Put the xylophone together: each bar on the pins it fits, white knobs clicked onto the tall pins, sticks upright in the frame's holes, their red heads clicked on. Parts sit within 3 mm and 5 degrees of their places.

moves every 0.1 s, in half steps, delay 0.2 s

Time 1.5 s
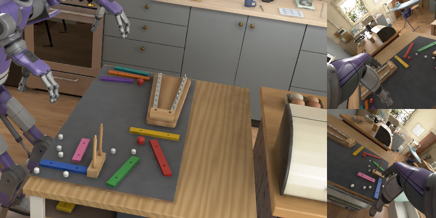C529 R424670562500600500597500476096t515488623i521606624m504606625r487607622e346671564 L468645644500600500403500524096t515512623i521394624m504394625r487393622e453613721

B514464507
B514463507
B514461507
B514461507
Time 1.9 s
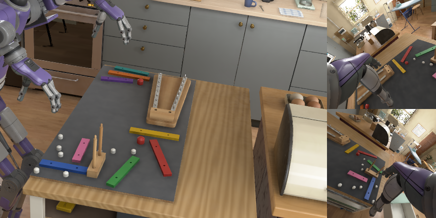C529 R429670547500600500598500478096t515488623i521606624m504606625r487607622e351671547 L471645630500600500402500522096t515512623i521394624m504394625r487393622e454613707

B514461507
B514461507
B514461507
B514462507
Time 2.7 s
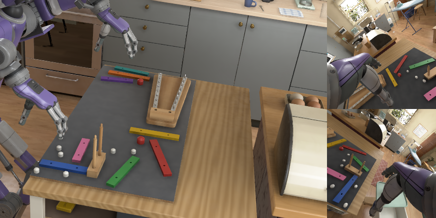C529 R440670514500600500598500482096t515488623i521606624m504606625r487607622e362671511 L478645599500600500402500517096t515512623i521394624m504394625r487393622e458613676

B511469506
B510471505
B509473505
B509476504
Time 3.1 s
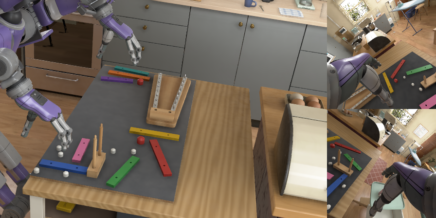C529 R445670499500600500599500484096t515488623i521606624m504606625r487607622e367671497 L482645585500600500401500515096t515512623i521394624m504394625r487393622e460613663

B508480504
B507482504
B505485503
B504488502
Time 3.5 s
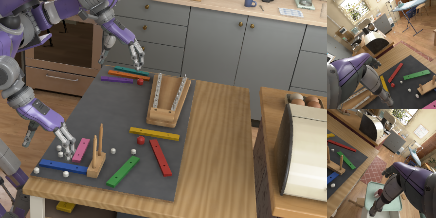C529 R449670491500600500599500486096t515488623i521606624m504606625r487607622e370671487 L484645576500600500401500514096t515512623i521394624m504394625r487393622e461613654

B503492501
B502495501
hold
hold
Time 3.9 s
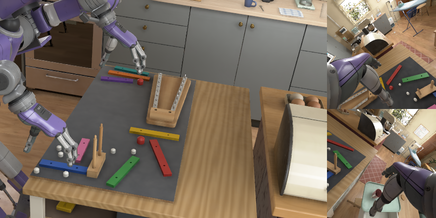C529 R450670487500600500599500486096t515488623i521606624m504606625r487607622e372671483 L485645573500600500401500514096t515512623i521394624m504394625r487393622e462613650

hold
E507501
E529503
E559506
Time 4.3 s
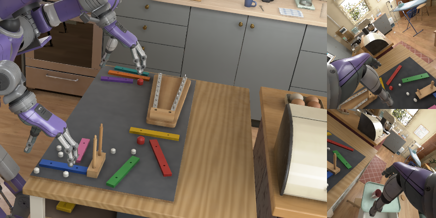C529 R450670487500600500599500486096t515488623i521606624m504606625r487607622e372671483 L485645573500600500401500514096t515512623i521394624m504394625r487393622e462613651

E581508
E583508
E561506
hold
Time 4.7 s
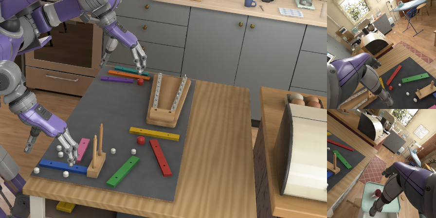C529 R450670487500600500599500486096t515488623i521606624m504606625r487607622e372671483 L485645573500600500401500514096t515512623i521394624m504394625r487393622e462613651

hold
hold
hold
hold
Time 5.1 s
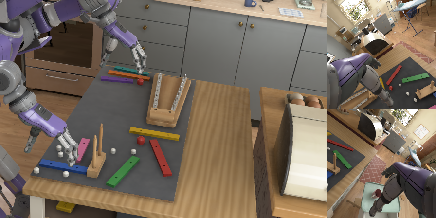C529 R450670487500600500599500486096t515488623i521606624m504606625r487607622e372671483 L485645573500600500401500514096t515512623i521394624m504394625r487393622e462613651

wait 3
Li501500500r500513502
Li502500500m501500500r500540494
Li502500500m502500500r502560468
Lr503549450
Lr503522454
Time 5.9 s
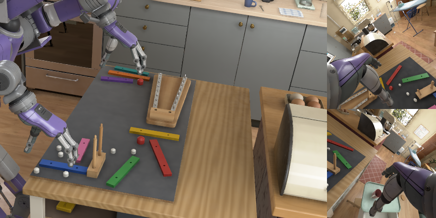C529 R450670487500600500599500486096t515488623i521606624m504606625r487607622e372671483 L485645573500600500401500514096t515512623i523395624m505394625r487425619e462613651

Lr501504476
hold
Lt500499500i500503501m500501500
L510514498500496500500t500494501i500510501m500507500
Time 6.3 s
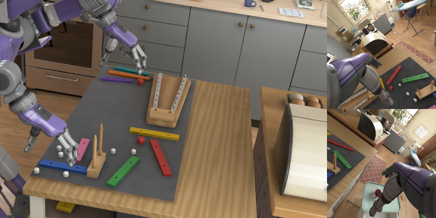C529 R450670487500600500599500486096t515488623i521606624m504606625r487607622e372671483 L485645573500600500401500514096t515512623i523394624m506394625r490460567e462613651

L526534496500492500500t500489501i500514501m500512500
L542558496500488500500t500485501i501512500m500512500
L554574494500484500500t500487500i501511500m500512500
L560580494500482500500t500488500i500510500m500512500
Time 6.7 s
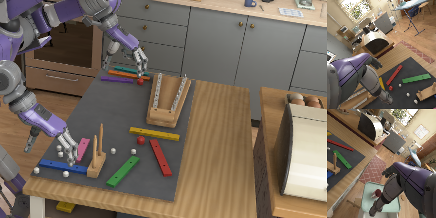C529 R450670487500600500599500486096t515488623i521606624m504606625r487607622e372671483 L489650572500600500400500510083t515503624i523407626m506403625r490460567e464616649

L560582492500482500500t500494500i500504500m500510500e512538480
L560584492500482498500t500495500i500503500m500505500
L558580492500482498500t500493500i500503500r500500499
L560582494498482498500t500501500i500501500
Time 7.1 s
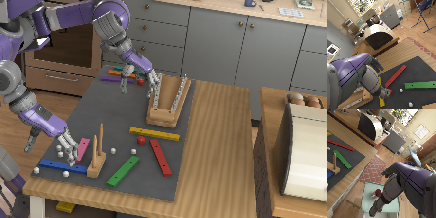C529 R450670487500600500599500486096t515488623i521606624m504606625r487607622e372671483 L504670571500600500400500494058t515490624i524417626m506418625r490460567e467626644

L560582494498482498500t500501500
L556586494500484500500t500501500m500501500
L548590492500486500500e500550460
L538592494500488498500e498554466
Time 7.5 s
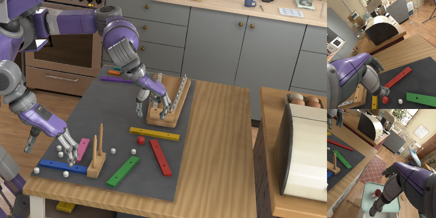C529 R450670487500600500599500486096t515488623i521606624m504606625r487607622e372671483 L517688569499600500402499481055t515489624i524418626m506418625r490460566e468637637

L528594496500492498500e498574476
L516582498498496498500e498576488
L506564500e498562496
L502536500e498534498
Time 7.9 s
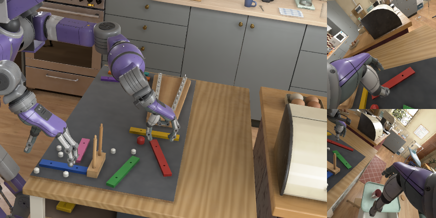C529 R450670487500600500599500486096t515488623i521606624m504606625r487607622e372671483 L523706568500600500403500475055t515488624i524418626m506418625r490460566e468652631

L500518500500500500500i500501500e498516498
hold
hold
hold
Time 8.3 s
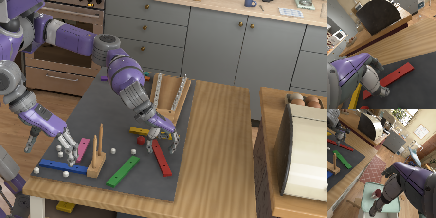C529 R450670487500600500599500486096t515488623i521606624m504606625r487607622e372671483 L523712568500600500403500475054t515488624i524419626m506418625r490460566e467656631

L500502500
L500506500
L500512500
L500512500
L500510500
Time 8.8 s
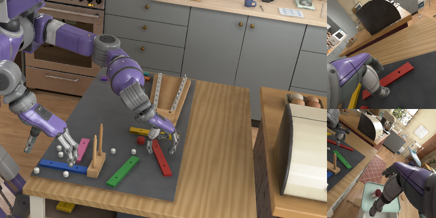C529 R450670487500600500599500486096t515488623i521606624m504606625r487607622e372671483 L523714568500600500403500475054t515488624i524419626m506418625r490460566e467657631

L500510500502498500500
L498512500
L498512500500500500500
L500510500
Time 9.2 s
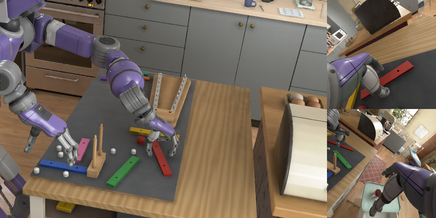C529 R450670487500600500599500486096t515488623i521606624m504606625r487607622e372671483 L523716568500600501403500474054t515488624i524419626m506418625r490460566e467658630

L502506500
L500506500
L500506500
L500504500
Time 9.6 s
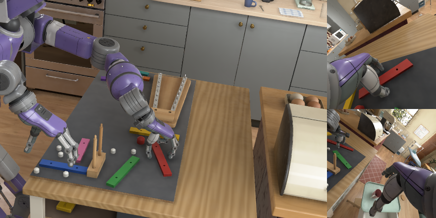C529 R450670487500600500599500486096t515488623i521606624m504606625r487607622e372671483 L523718568500600500403500474054t515488624i524419626m506418625r490460566e467659630

L500506500i500499500m501500500
L500500500
hold
hold
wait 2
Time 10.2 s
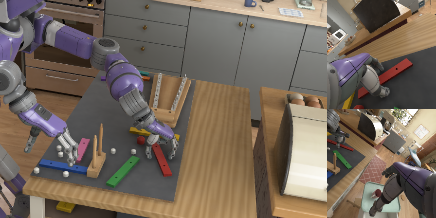C529 R450670487500600500599500486096t515488623i521606624m504606625r487607622e372671483 L523718568500600500403500474054t515488624i524419626m507419625r490460566e467660630

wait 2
L502500500t500497500i500503500m500503500
Lt500495500i500505500m500505500
Lt500495500i500505500m500505500
Lt500495500i500505500m500505500
Lt500496500i500505500m500505500
L500500500t500496500i500506500m500505500
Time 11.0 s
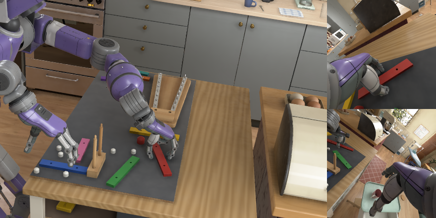C529 R450670487500600500599500486096t515488623i521606624m504606625r487607622e372671483 L523718568500600500403500474042t515482624i524425626m507426625r490460566e466660630

Lt500496500i500506500m500505500
Lt500496500i500506500m500505500
Lt500495500i500506500m500505500
Lt500495500i500506500m500505500
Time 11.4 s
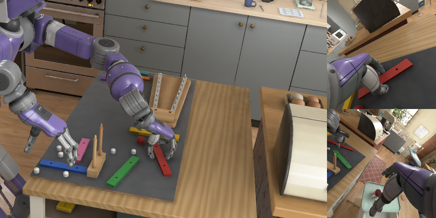C529 R450670487500600500599500486096t515488623i521606624m504606625r487607622e372671483 L523718568500600500403500474033t515479625i524432626m507431625r490460566e466659630

Lt500495500i500506500m500505500
Lt500494500i500507500m500505500
Lt500498500i500502500m500501500
Lt500493498i499503498m499502499
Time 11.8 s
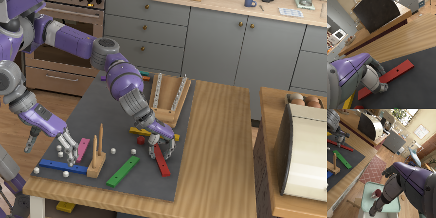C529 R450670487500600500599500486096t515488623i521606624m504606625r487607622e372671483 L523718569500600500403500474024t515476625i524437627m507437626r490460566e466659630

Lt500490497i499504498m499503498r500500497
hold
Li499506499m500504499r500500497
Lr500500497
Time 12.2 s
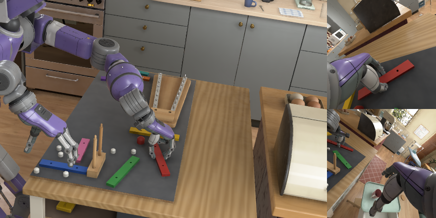C529 R450670487500600500599500486096t515488623i521606624m504606625r487607622e372671483 L523718568500600500403500474023t515475624i524437626m506437625r490460563e466659630

Lt501491499r500500497
L500496500
L500472502r500499498
L500444510500498500500
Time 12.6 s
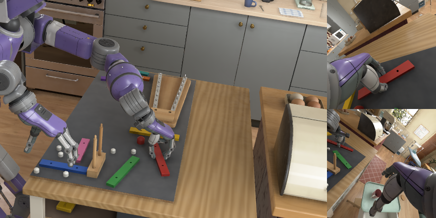C529 R450670487500600500599500486096t515488623i521606624m504606625r487607622e372671483 L523718568500600500403500474023t515475625i524438626m506437626r490460560e467659630

L502428532500492500500
L506426558500486502500t502490498r500499499
L508448586500480502500e514468572
L508474604500476500500e512480582
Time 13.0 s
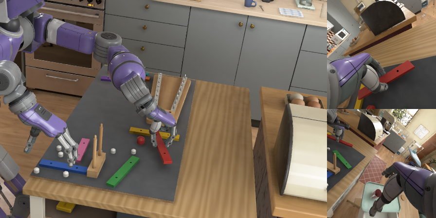C529 R450670487500600500599500486096t515488623i521606624m504606625r487607622e372671483 L524702577500600500406500467023t515475625i524438626m506437626r490459558e469653637

L510492610500474500500e506494586
L510500608500476502500e502500578
L510502608500474502500e498502576
L510500608500474500500e494500572
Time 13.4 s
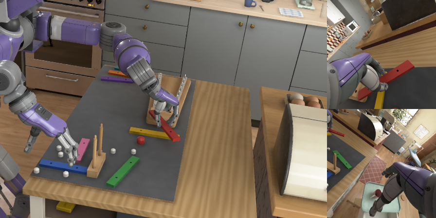C529 R450670487500600500599500486096t515488623i521606624m504606625r487607622e372671483 L526701598500600500412500452023t515475625i524438626m506437626r490458558e471650655

L510500610502474500500e490500570
L508500610502474500500e488500566
L508504610500474502500e486500564
L510500610500476502500e482498562
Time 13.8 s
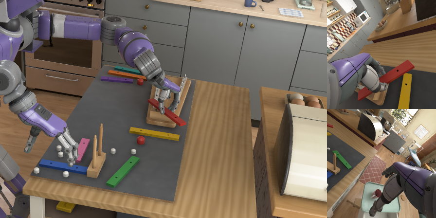C529 R450670487500600500599500486096t515488623i521606624m504606625r487607622e372671483 L528701622500600500424500436023t515475625i524438626m506437626r490458558e469651671

L510500608502476500500e482500554
L510500608502474500500e478500554
L510502610500474500500e478500552
L510500608500474500500e478498546
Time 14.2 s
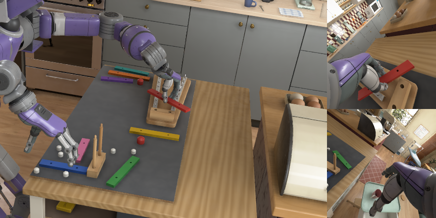C529 R450670487500600500599500486096t515488623i521606624m504606625r487607622e372671483 L530701647500600500437500422023t515475625i524438626m506437626r490458558e464650684

L508500610502474500500e478500542
L508498610502474500500e478500538
L510500610500474500500e480500532
L510500610500474500500e480498528
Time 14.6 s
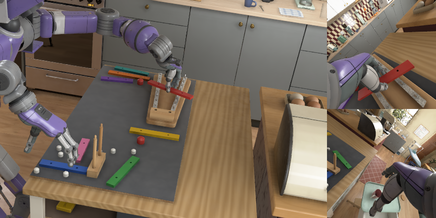C529 R450670487500600500599500486096t515488623i521606624m504606625r487607622e372671483 L532701671500600500454500411023t515475625i524438626m506437626r490458558e459650694

L510502610502474500500e486498520
L510502608502476500500
L510500608502474500500
L508500608500474498500
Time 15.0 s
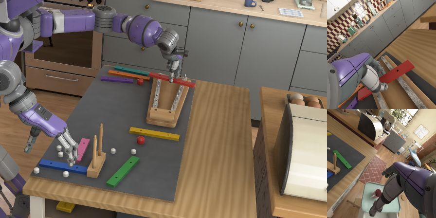C529 R450670487500600500599500486096t515488623i521606624m504606625r487607622e372671483 L534701698499600500474500403023t515475625i524438626m506437626r490458558e456650698

L508500596500478498500
L506500584502480500500
L504508544
L502514514
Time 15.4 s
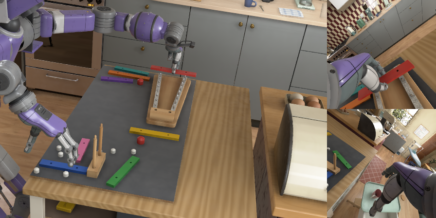C529 R450670487500600500599500486096t515488623i521606624m504606625r487607622e372671483 L535701716499600500489500401023t515475625i524438626m506437626r490458558e457651697

L502512500
Lt500491498r500499499
hold
hold
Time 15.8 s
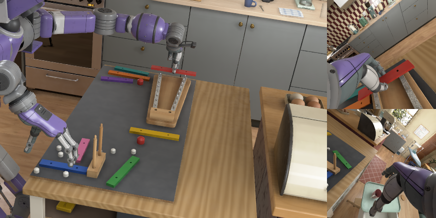C529 R450670487500600500599500486096t515488623i521606624m504606625r487607622e372671483 L536704718499600501490501401023t515475625i524438626m506437626r490458558e458652696

hold
L498500502
L498500502500502500500
L498502500
L500512498
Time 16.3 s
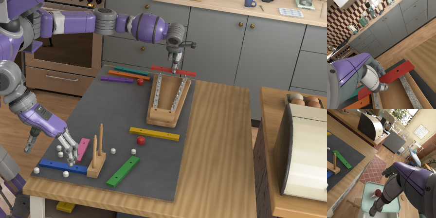C529 R450670487500600500599500486096t515488623i521606624m504606625r487607622e372671483 L536704718499600501490501401023t515475625i524438626m506437626r490457557e457652697

L500522500
L500524500e500504498
L500524500
hold
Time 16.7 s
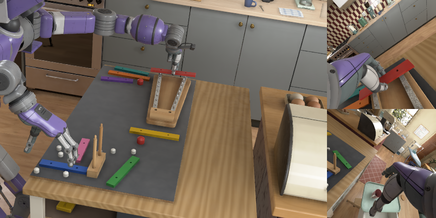C529 R450670487500600500599500486096t515488623i521606624m504606625r487607622e372671483 L535708718499600501489501401023t515475625i524438626m506437626r490457557e457653697

L500506500
hold
hold
Lt501493499i499504499m500503499
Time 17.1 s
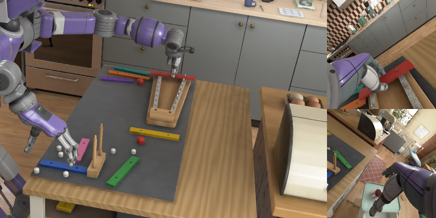C529 R450670487500600500599500486096t515488623i521606624m504606625r487607622e372671483 L536709718499600501489501401023t515475625i524438626m506437626r490457557e457654696

Lt500498500i500501500m500501500
Lt500501500i500499500m500499500
Lt500501500i500499500
Lt500502500i500498500m500498500
Lt500502500i500498500m500497500
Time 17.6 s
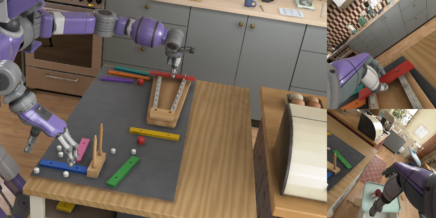C529 R450670487500600500599500486096t515488623i521606624m504606625r487607622e372671483 L536709718499600501489501401026t515477625i524436626m506436626r490457557e457654696

Lt500504500i500496500m500496500
Lt500500499i500494499m500496499r500501504
Lt500498499i500496499r500502506
Lt500497500m500499500r500502506
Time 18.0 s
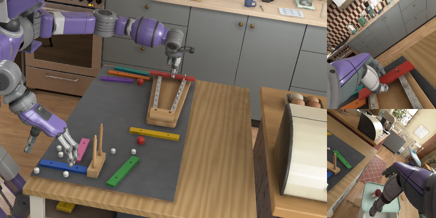C529 R450670487500600500599500486096t515488623i521606624m504606625r487607622e372671483 L536709718499600501489501401033t514480625i524432626m506432625r490458558e457654696

Lt500498500r500501504
Li500501500r500500503
L498496500r500500502
L490480504
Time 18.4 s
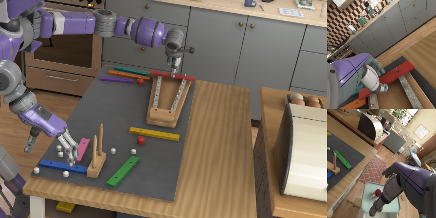C529 R450670487500600500599500486096t515488623i521606624m504606625r487607622e372671483 L536709718499600501489501401031t515477624i524430625m506431625r490460565e457654696

L478464508498502500500t500502500i500497500m500497500
L448472520498504500500
L418486532500506500500
L406500538500508500500
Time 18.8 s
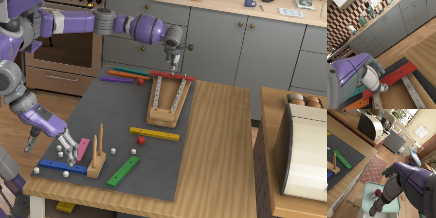C529 R450670487500600500599500486096t515488623i521606624m504606625r487607622e372671483 L532704719500600500488500401033t515478624i524429625m506429625r490460566e451652705

L404506538498508500500
L404510538498508500500
L406512538500508502500
L406516538500506502500
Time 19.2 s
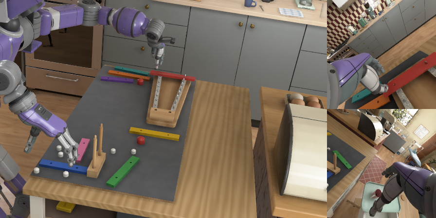C529 R450670487500600500599500486096t515488623i521606624m504606625r487607622e372671483 L512704727500600500482500402036t515479624i524428625m506428625r490460566e431651721

L414522534498506500500
L438530524
L462532514498502502500
L484522506500502502500
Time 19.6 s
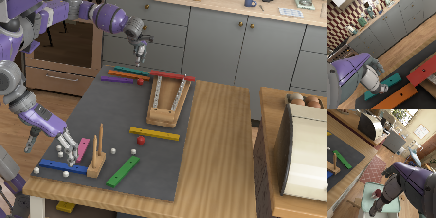C529 R450670487500600500599500486096t515488623i521606624m504606625r487607622e372671483 L491709735501600500477500403036t515479624i524428625m506428625r490460566e412650729

hold
hold
hold
L500512500
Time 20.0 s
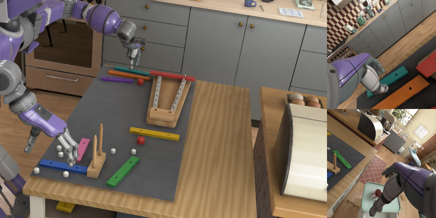C529 R450670487500600500599500486096t515488623i521606624m504606625r487607622e372671483 L489712736500600500476500403036t515479624i524428625m506428625r490460566e411650729

L498524500t500496500i500503500m500503500
L498528500t500494500i500505500m500505500
L498524500i500505500m500505500
L500512500t500495500i500505500m500505500
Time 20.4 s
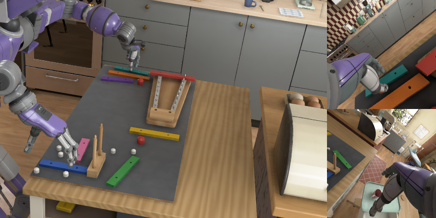C529 R450670487500600500599500486096t515488623i521606624m504606625r487607622e372671483 L489716736500600500477500403030t515475624i524431625m506431625r490460566e411650729

Lt500496500i500505500m500505500
Lt500499500i500501500m500501500
Lt501494498i500502499m500502498r500500499
L500502502t501492498i499502499m500503498r500500497
Lt501491498i499504499m500504499
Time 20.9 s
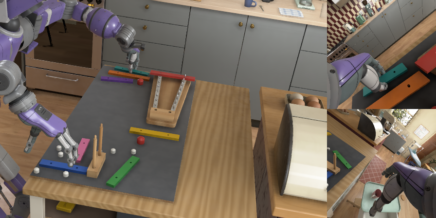C529 R450670487500600500599500486096t515488623i521606624m504606625r487607622e372671483 L489718736500600500476500403024t515473625i524434626m506434626r490460566e411651729

L500496500r500500497
L500472500r500500497
L502446498
L510424484r500500497
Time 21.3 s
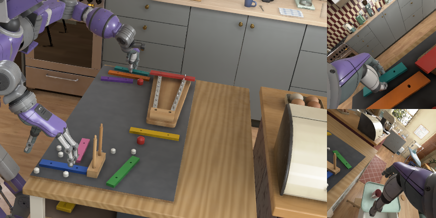C529 R450670487500600500599500486096t515488623i521606624m504606625r487607622e372671483 L489714736500600500477500403023t515472624i523434625m507434626r490460561e411650729

L522420468500498500500
L540446442500496500500
L554480420500496500500r500499499e578500476
L562496410500494500500
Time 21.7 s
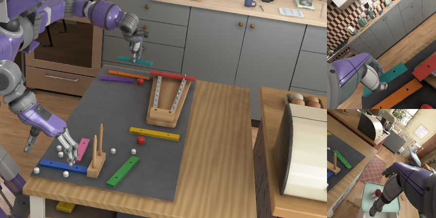C529 R450670487500600500599500486096t515488623i521606624m504606625r487607622e372671483 L494701729500600500478500402023t515472624i523434625m507434626r490460559e416650728

L564498408500494500500
L560504408500496502500r499499499
L560502410500496500500
L562502408500496500500
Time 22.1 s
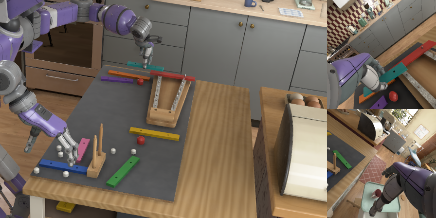C529 R450670487500600500599500486096t515488623i521606624m504606625r487607622e372671483 L507701710500600500482500402023t515472624i523434625m507434626r490458558e435650719

L562500408500494500500e578498430
L560500408500494500500e576496422
L560500412500496498500e566502420
L554502420500496498500e558502420
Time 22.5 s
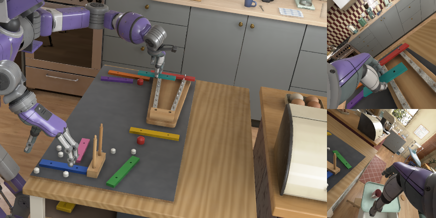C529 R450670487500600500599500486096t515488623i521606624m504606625r487607622e372671483 L522701687499600500486500401023t515472624i523434625m507434626r489458557e452651703

L546502432
L526508462500498500500
L508514488
L500512500
